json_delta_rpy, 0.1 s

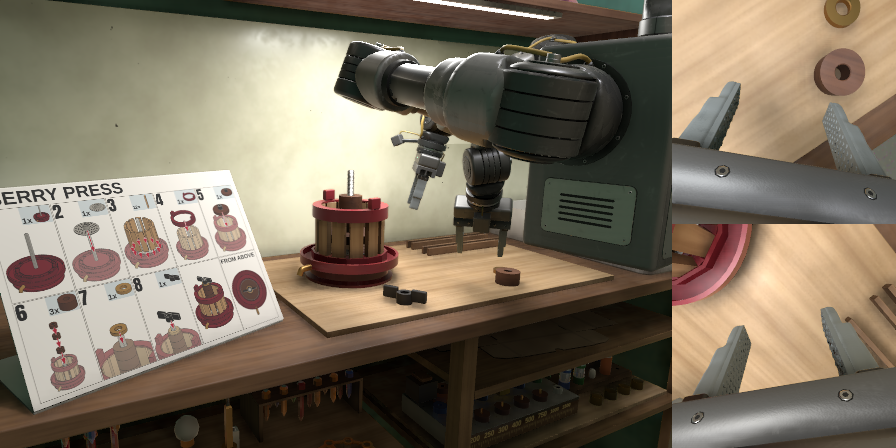R 614 -109 965, 17 19 -97, 74 -67 0, 61. L 390 -82 898, 27 -37 -89, -81 -58 -1, 72. Base. Camera -278 831 1169, 77 -60 -20, -61 -79 2

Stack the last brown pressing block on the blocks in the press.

{"left": {"position": {"x": -8.3, "y": -19.7, "z": -6.7}, "rotation": {"roll": -0.6, "pitch": -0.6, "yaw": 0.0}}}
